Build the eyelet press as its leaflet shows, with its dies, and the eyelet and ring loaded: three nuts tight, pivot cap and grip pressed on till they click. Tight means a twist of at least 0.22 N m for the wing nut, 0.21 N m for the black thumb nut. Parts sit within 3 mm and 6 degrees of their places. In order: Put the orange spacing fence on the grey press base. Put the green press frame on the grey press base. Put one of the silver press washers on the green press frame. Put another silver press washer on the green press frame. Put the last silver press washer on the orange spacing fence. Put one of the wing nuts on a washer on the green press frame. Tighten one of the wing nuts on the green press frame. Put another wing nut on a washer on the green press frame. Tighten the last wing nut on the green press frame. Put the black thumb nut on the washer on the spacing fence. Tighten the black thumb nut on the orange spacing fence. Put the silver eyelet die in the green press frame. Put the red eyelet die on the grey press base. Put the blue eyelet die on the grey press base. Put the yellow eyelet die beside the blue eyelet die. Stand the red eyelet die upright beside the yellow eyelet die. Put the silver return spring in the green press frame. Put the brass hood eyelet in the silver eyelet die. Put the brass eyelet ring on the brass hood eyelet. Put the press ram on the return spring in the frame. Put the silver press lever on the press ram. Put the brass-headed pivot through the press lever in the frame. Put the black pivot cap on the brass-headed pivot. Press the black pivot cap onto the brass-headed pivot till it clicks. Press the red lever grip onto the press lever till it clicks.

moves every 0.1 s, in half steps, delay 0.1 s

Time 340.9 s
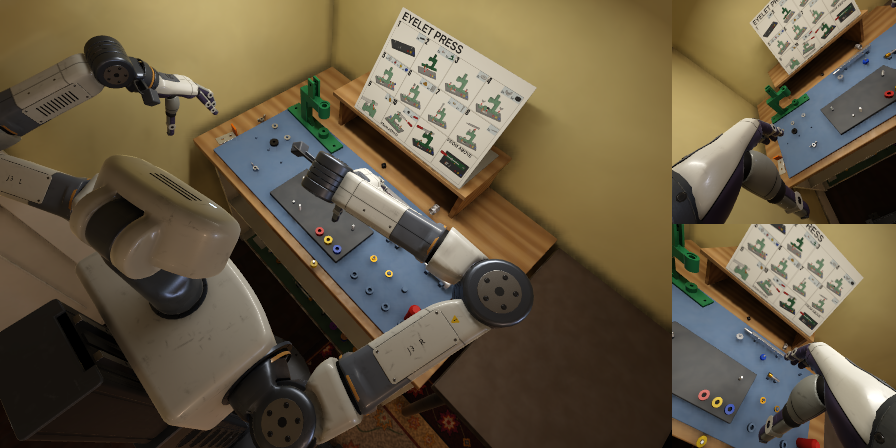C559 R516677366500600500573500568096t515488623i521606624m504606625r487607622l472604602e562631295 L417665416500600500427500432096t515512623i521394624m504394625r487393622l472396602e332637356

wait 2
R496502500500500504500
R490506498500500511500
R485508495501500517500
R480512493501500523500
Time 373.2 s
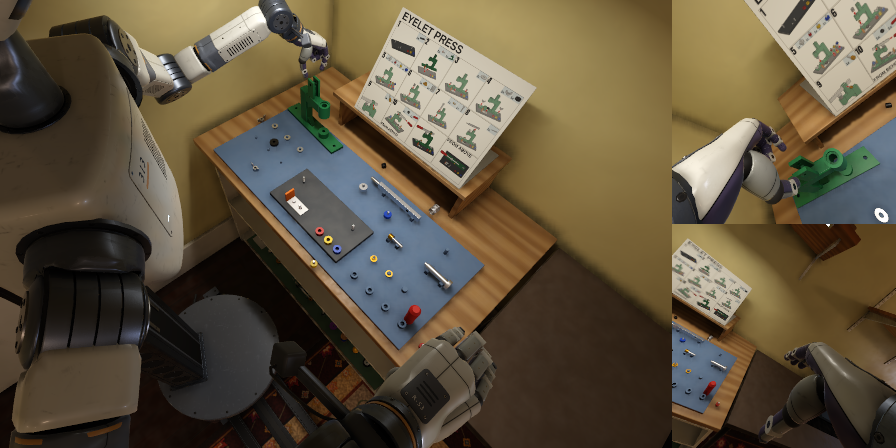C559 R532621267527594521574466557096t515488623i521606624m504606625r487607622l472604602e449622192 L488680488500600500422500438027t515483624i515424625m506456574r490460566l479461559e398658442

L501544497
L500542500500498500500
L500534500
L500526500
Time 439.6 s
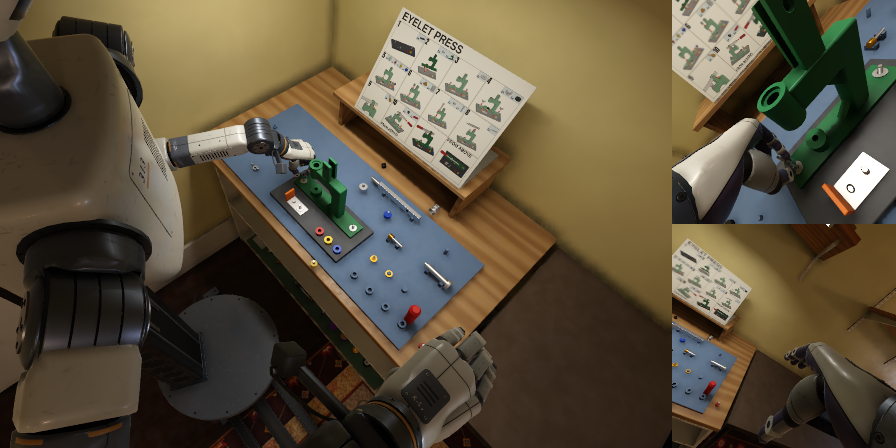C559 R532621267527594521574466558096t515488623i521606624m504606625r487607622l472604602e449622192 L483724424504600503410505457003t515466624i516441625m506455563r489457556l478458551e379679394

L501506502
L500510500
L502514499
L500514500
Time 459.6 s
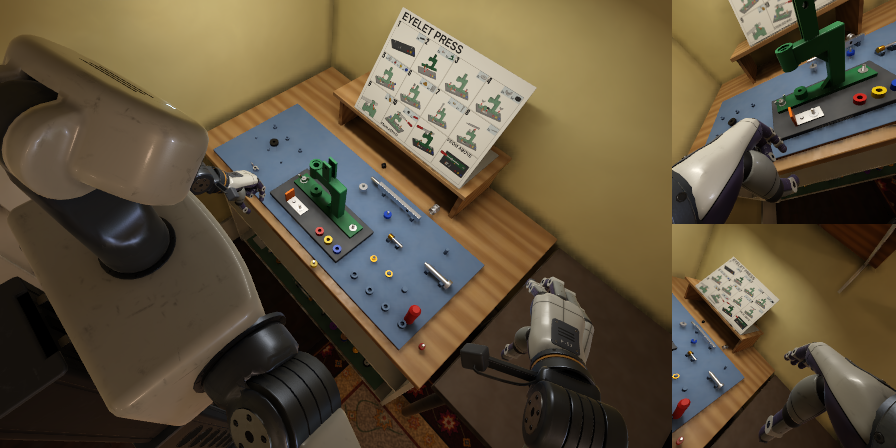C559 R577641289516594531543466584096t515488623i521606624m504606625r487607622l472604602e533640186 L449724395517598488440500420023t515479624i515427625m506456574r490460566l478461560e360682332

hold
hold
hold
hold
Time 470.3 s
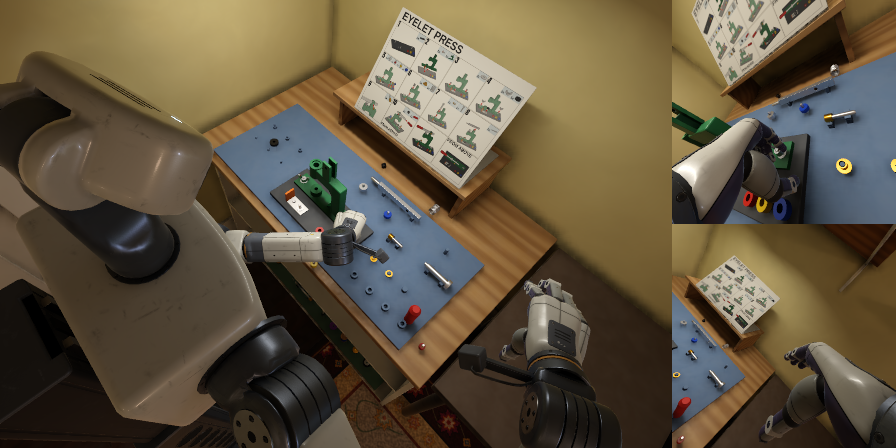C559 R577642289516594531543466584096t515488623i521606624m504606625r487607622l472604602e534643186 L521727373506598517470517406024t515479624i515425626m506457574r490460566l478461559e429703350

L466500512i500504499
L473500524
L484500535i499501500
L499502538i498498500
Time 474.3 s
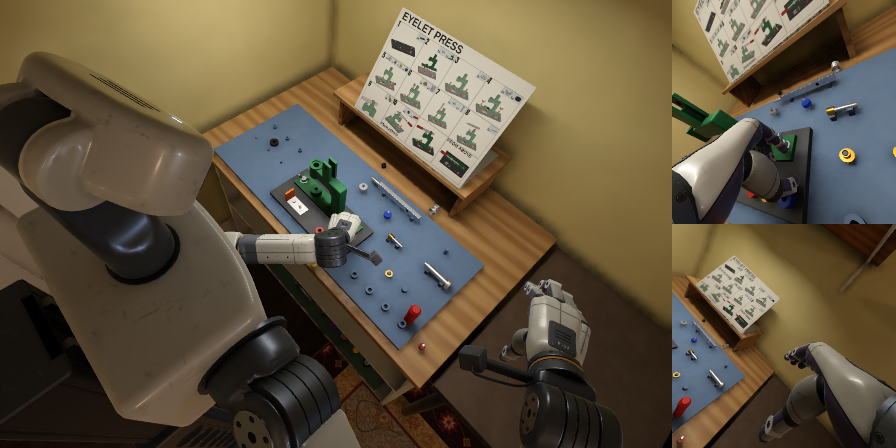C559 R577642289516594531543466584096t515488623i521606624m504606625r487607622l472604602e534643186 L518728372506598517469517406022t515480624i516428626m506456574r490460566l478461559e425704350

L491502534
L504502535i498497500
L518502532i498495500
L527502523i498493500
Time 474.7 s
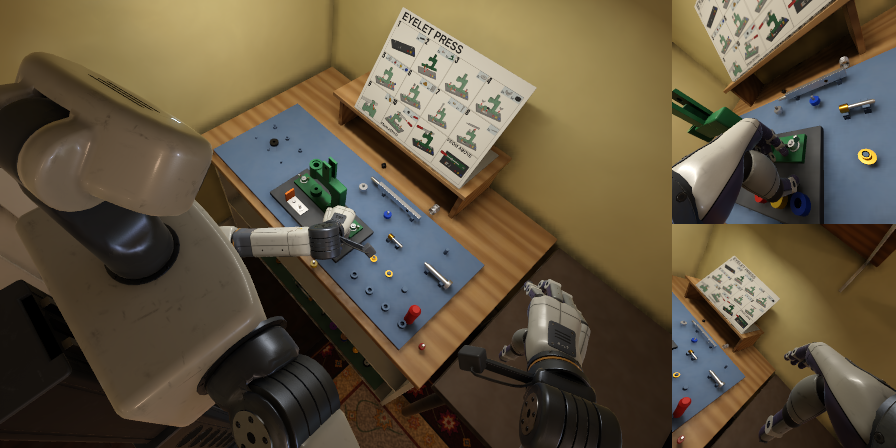C559 R577642289516594531543466584096t515488623i521606624m504606625r487607622l472604602e534643186 L515728377506598516469517406019t515479624i516434625m506456574r490460566l478461559e423703353

L533502512i499491501
L535500496i499492501
L532500482i500494501
L522498471
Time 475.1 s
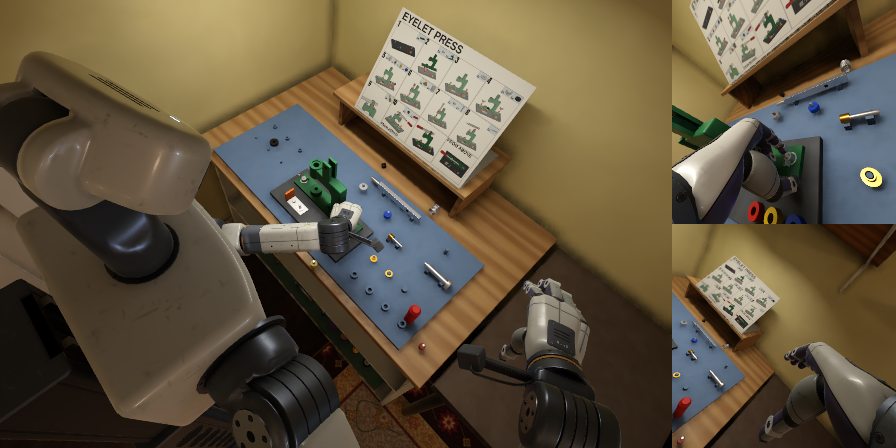C559 R577642289516594531543466584096t515488623i521606624m504606625r487607622l472604602e534643186 L519728380505598517470517406022t515479624i514428625m506456574r490460566l478461559e428703353

L511498465i501500500
L496500465i501503500
L483500470i501506500e486504493
L472500479i501508500
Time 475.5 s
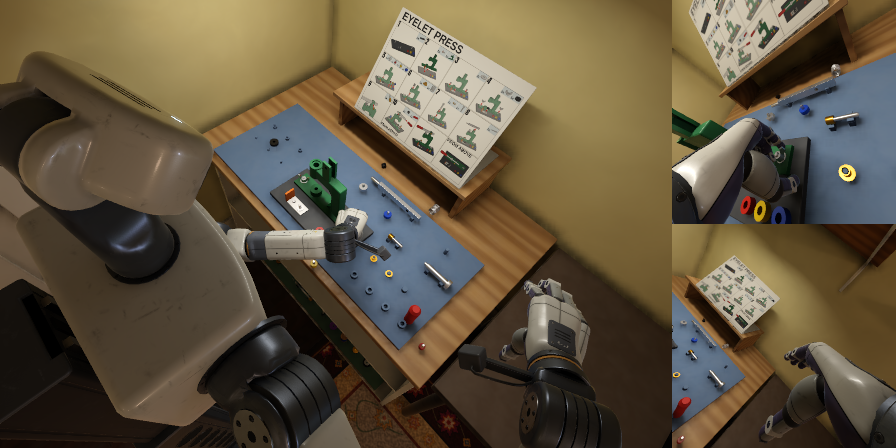C559 R577642289516594531543466584096t515488623i521606624m504606625r487607622l472604602e534643186 L522728375505598517470517406026t515479624i514420626m506456574r490460566l478461559e430703350

L466502491i501509499
L463502505i500510499
L468502518i500507499
L478502529
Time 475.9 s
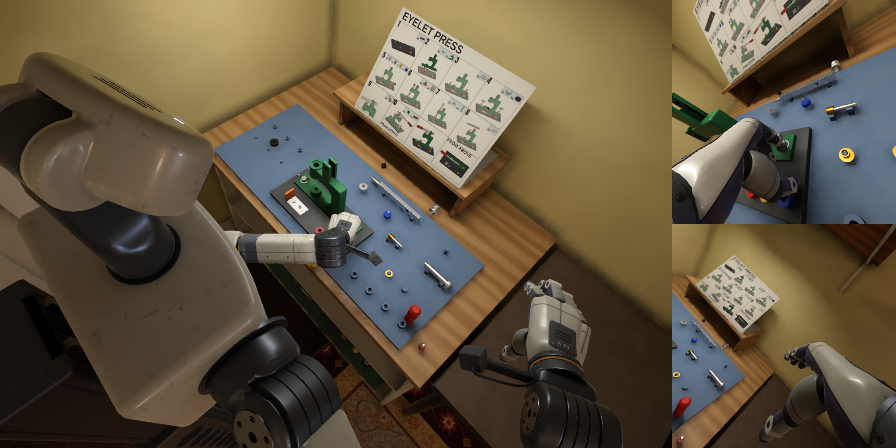C559 R577642289516594531543466584096t515488623i521606624m504606625r487607622l472604602e534643186 L518728372506598516469517406023t515480624i516426626m506456574r490460566l478461559e425704350

L489502535i499500500
L504502535i498498500
L516502532i498496500
L527502523i498494501
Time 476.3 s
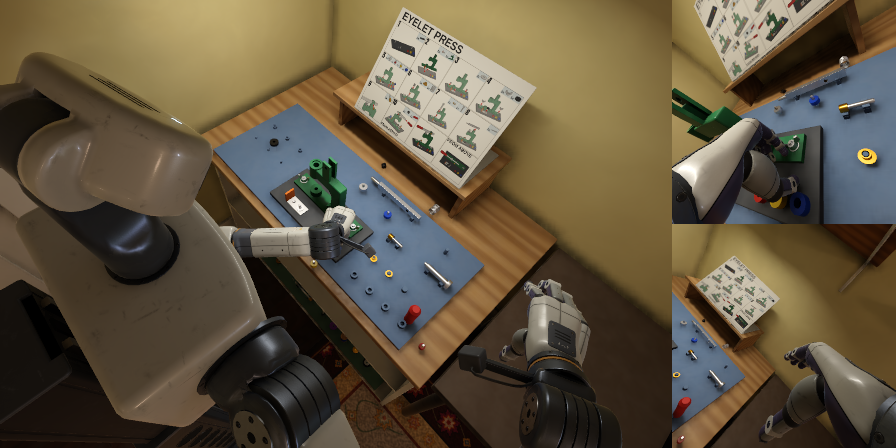C559 R577642289516594531543466584096t515488623i521606624m504606625r487607622l472604602e534643186 L515728377506598516469517406019t515479624i516434624m506457574r490460566l478461559e423703353

L533502512i499492501
L535500496i499492501
L532500482i500494501
L522498471e522498491
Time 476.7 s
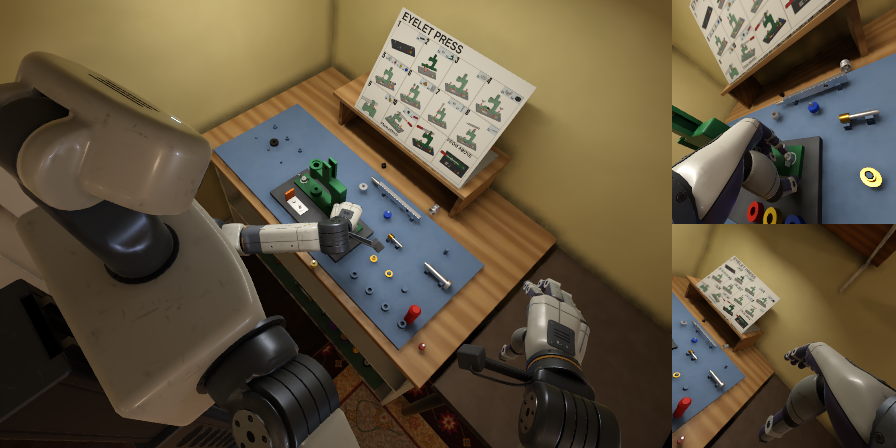C559 R577642289516594531543466584096t515488623i521606624m504606625r487607622l472604602e534643186 L520728380505598517470517406022t515479624i514427625m506456574r490460566l478461559e428703353

L511498465e511500489
L496500465i501502500e497502488
L482500468i502505499
L472500479i502507499
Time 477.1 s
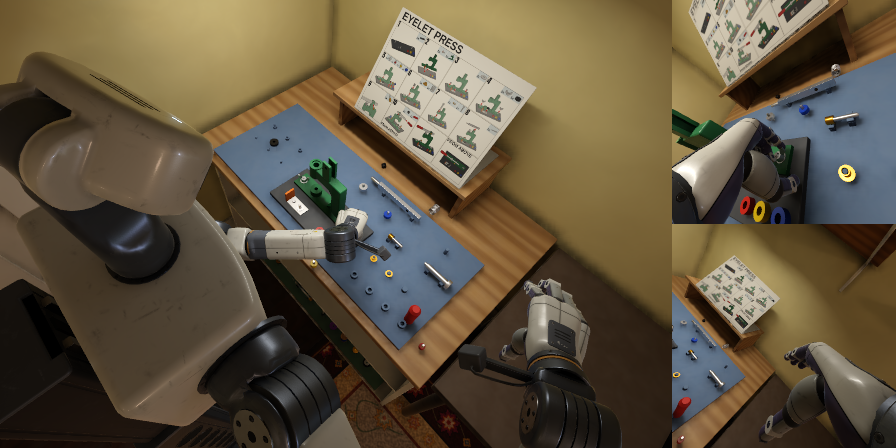C559 R577642289516594531543466584096t515488623i521606624m504606625r487607622l472604602e534643186 L523728375505598517470517406026t515479624i514420626m506456574r490460566l478461559e431703351

L467500490i501509499
L474502496i500509499
Li499510499
Li499511498
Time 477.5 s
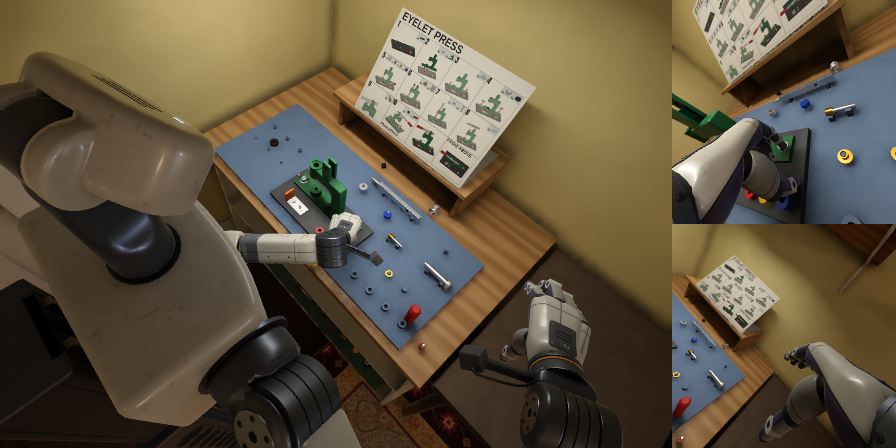C559 R577642289516594531543466584096t515488623i521606624m504606625r487607622l472604602e534643186 L519728372506598516469518406026t515480624i517421626m506456574r490460566l478461559e426703350

Li499512498
Li499512498
Li498510499
hold
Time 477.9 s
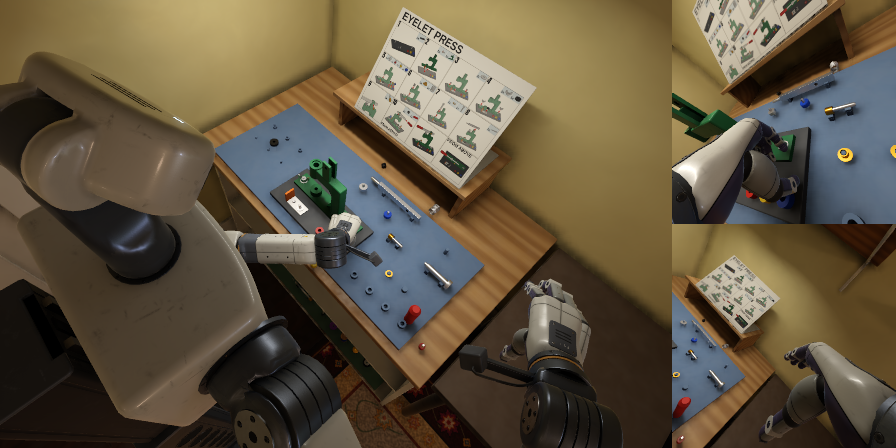C559 R577642289516594531543466584096t515488623i521606624m504606625r487607622l472604602e534643186 L518728372506598516469518407023t515480624i518427625m506456574r490460566l478461559e426704350

L492502506
L488502507i497506499
L481502512
L476502515i497504499
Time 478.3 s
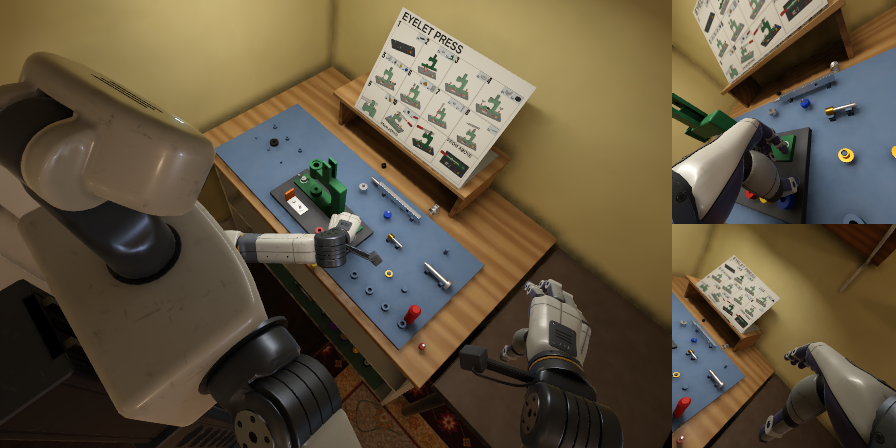C559 R577642289516594531543466584096t515488623i521606624m504606625r487607622l472604602e534643186 L518728372506598516469518407021t515479624i517430625m506456574r490460566l478461559e426704350

L475502517i496503499
L476504519i496501499
L477504516i495499499
hold
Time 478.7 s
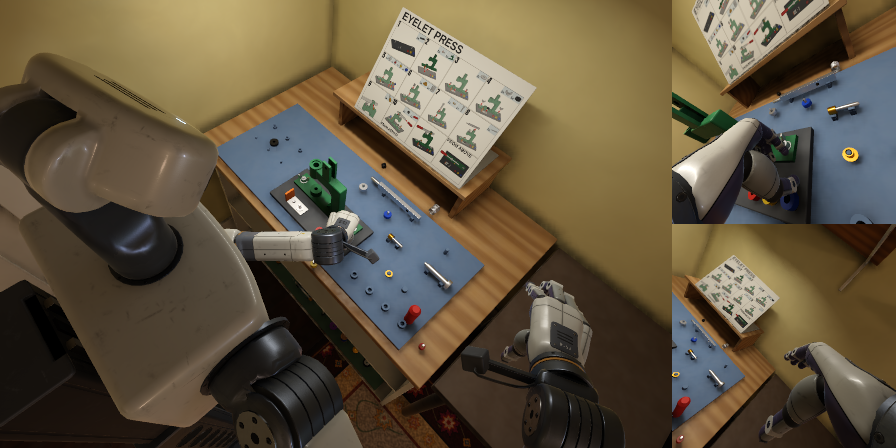C559 R578642289515594531543466584096t515488623i521606624m504606625r487607622l472604602e534643186 L517728373507598516467517407019t515479624i517433625m506456574r490460566l478461559e424704351

Li494496500
Li494495500
Li493494500
L486504504i493493500
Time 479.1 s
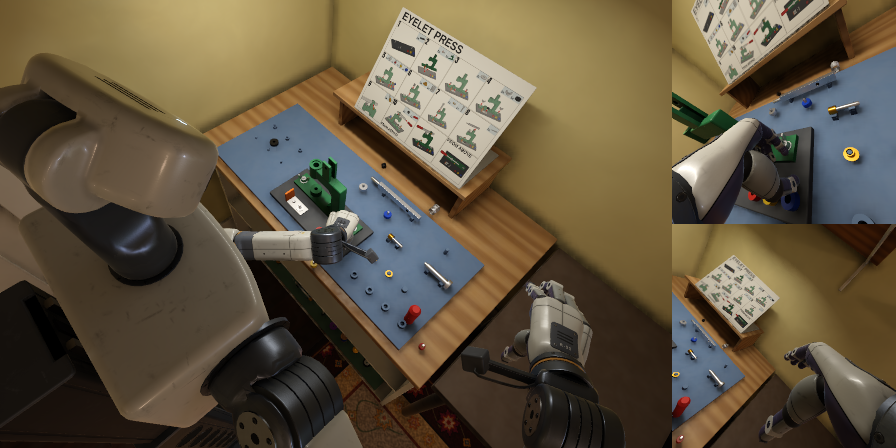C559 R578642289515594531543466584096t515488623i521606624m504606625r487607622l472604602e534643186 L517728373507598516467517407020t515479624i517433625m506456574r490460566l478461559e423704352

L498502490i492492500
L503498481i492493500
L503494481i494495500
L503496488
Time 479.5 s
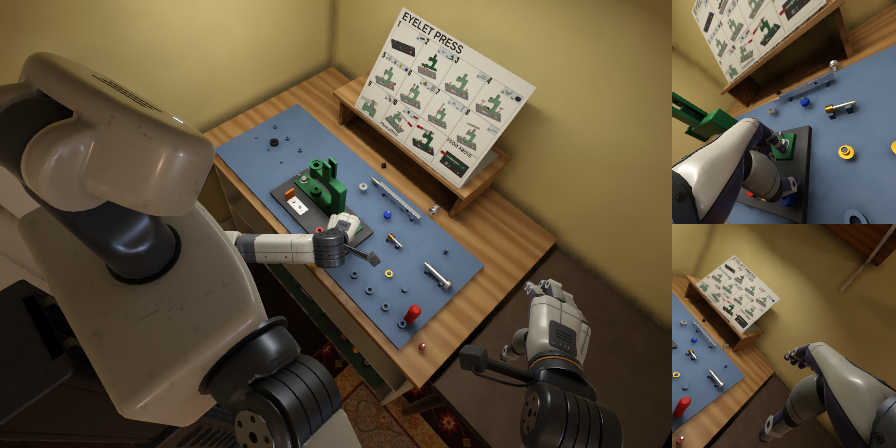C559 R577642289516594531543466584096t515488623i521606624m504606625r487607622l472604602e534643186 L517728371506599516468517407023t515479624i514426625m506456574r490460566l478461559e425704349

L507504495i499502500
L504508500i501504499
hold
Li501502500
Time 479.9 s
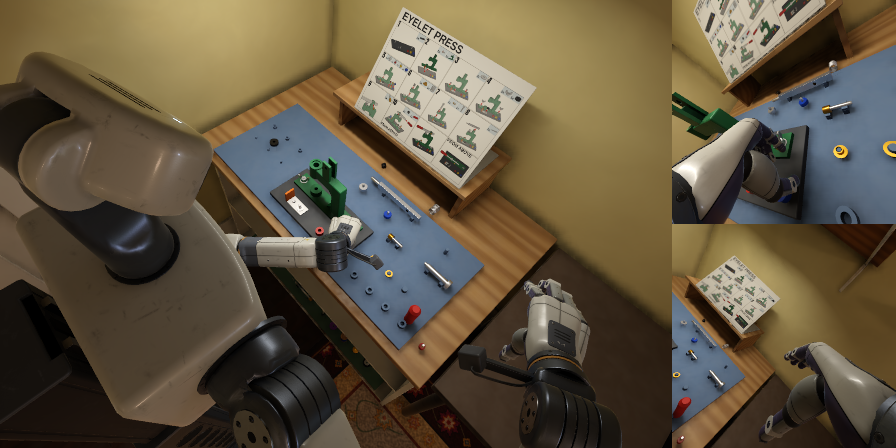C559 R577642289516594531543466584096t515488623i521606624m504606625r487607622l472604602e534643186 L518728370505598517470517406024t515479624i514425626m506457574r490460566l478461559e427704348

hold
hold
L501500502
L499500503
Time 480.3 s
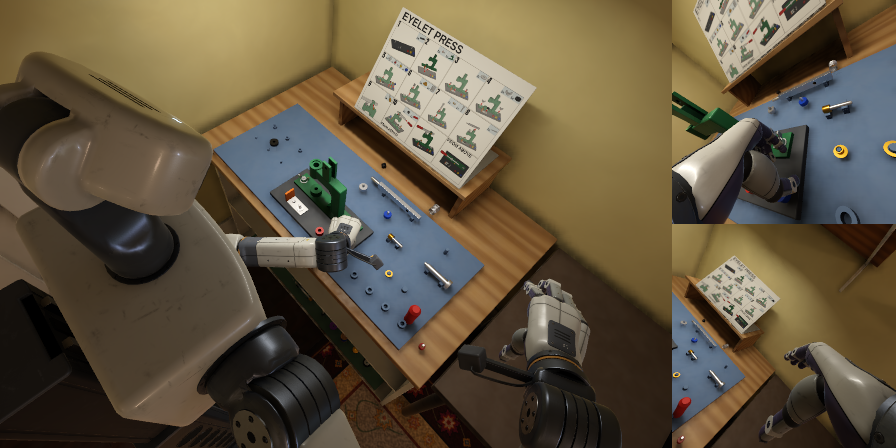C559 R577642289516594531543466584096t515488623i521606624m504606625r487607622l472604602e534643186 L518728370505598517470517406023t515479624i515427626m506457574r490460566l478461559e427704348

L498500505
L496500506
L494500507
L494500507
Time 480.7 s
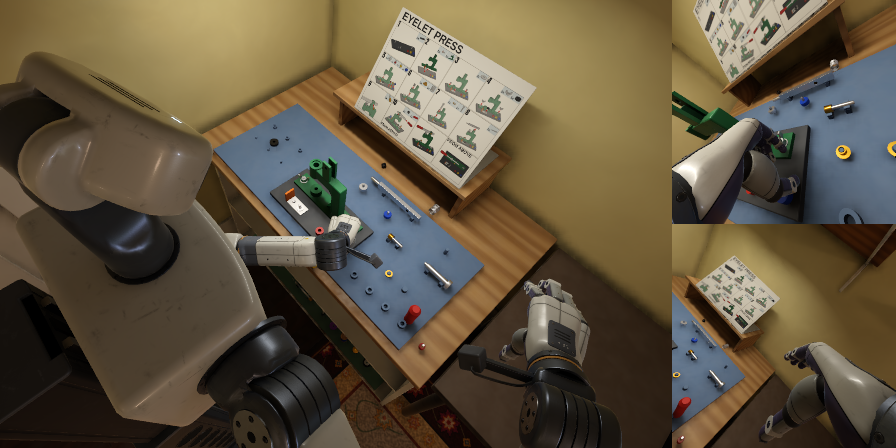C559 R577642289516594531543466584096t515488623i521606624m504606625r487607622l472604602e534643186 L518728371505598517470517406023t515479624i515427626m506457574r490460566l478461559e426704349

L491500510
L489498515e491500515
L488500518e490500517
L485500521
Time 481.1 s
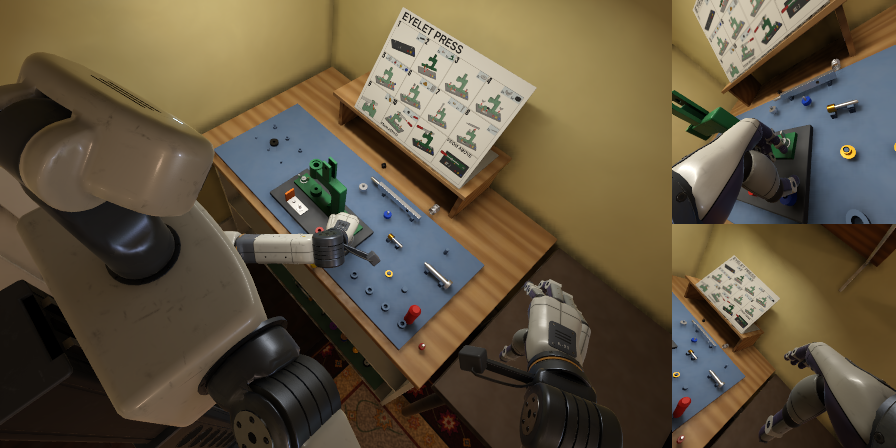C559 R577642289516594531543466584096t515488623i521606624m504606625r487607622l472604602e534643186 L517728372506599516469517406021t515479624i517430625m506457574r490460566l478461559e425704350

L484502520
L482502523i497493500
L482502523i497491500
L482502523i496489501
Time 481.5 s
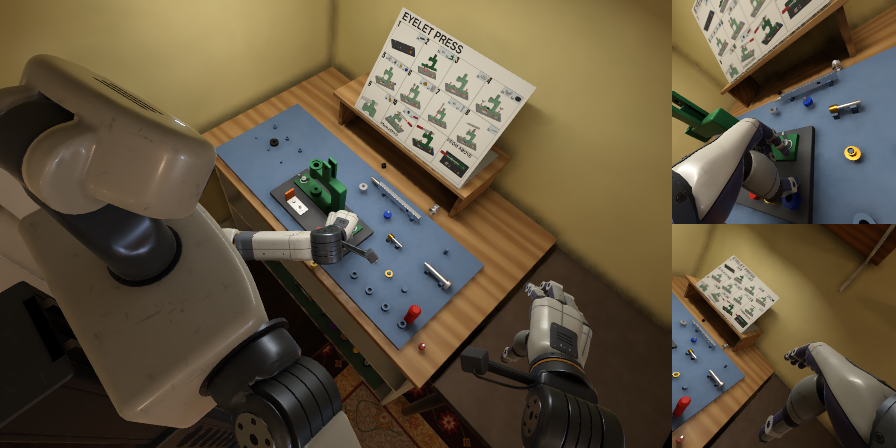C559 R577642289515594531543466584096t515488623i521606624m504606625r487607622l472604602e534643186 L516728373507599516468517407019t515479624i518435624m506457574r490460566l478461559e423704352

Li495486501
Li494484501
Li494483501
Li493481501
Li492480501
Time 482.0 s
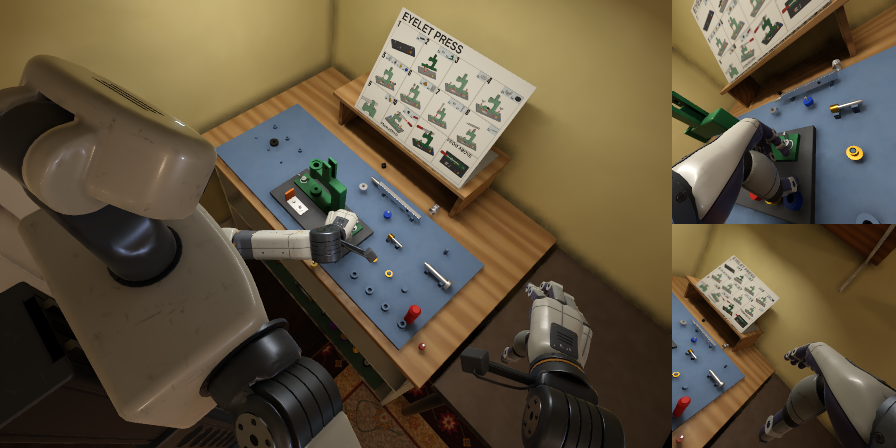C559 R578642289515594531543466584096t515488623i521606624m504606625r487607622l472604602e534643186 L516728374506599516467517407018t515479624i518435624m506457574r490460566l478461559e423704352

L488502507t500502500i490476500
L496502486i490474500
L498494481i489474499
L498478490i491479499
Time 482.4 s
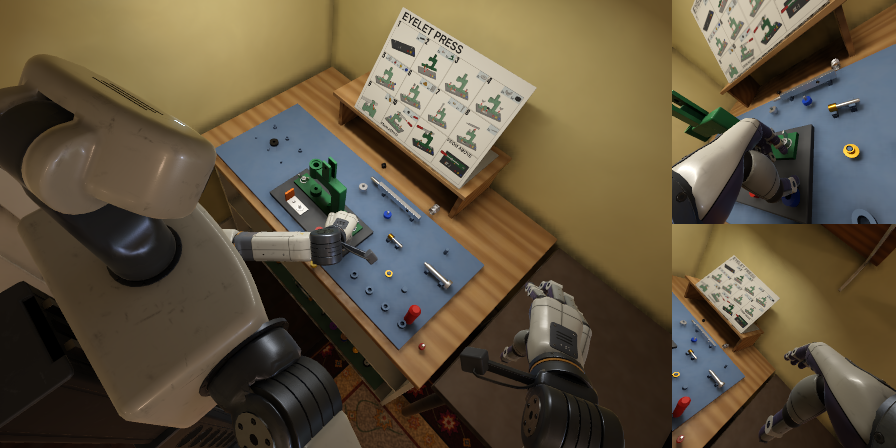C559 R577642289515594531543466584096t515488623i521606624m504606625r487607622l472604602e534643186 L516728373506599516467517407021t515480624i516430624m506457574r490460566l478461559e424704351

L494456502
L486440508i494488498
L462440518i497498499e486498517
L428452531i502514501e449500528
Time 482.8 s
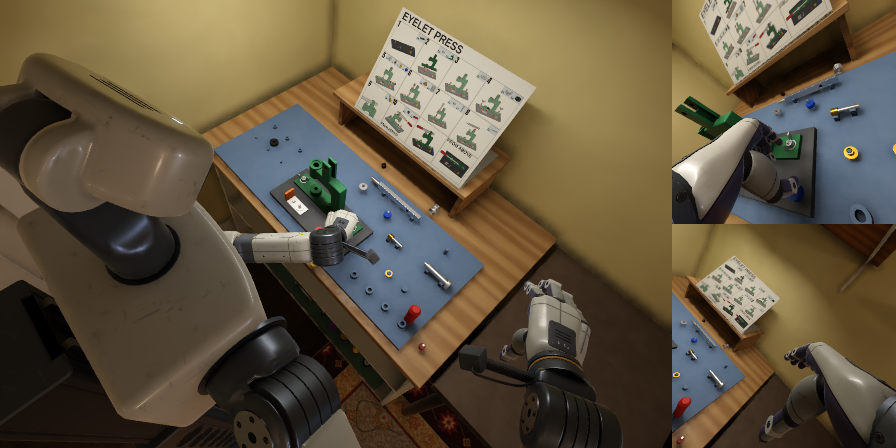C559 R577642289516594531543466584096t515488623i521606624m504606625r487607622l472604602e534643186 L515722371506599516469517406034t515481624i511408625m506457574r490460566l478461559e425704349

L401476544i503516501e413500535
L387496552i503512500e387496535
L385512557i502506500e373486534
L388520558e369474534
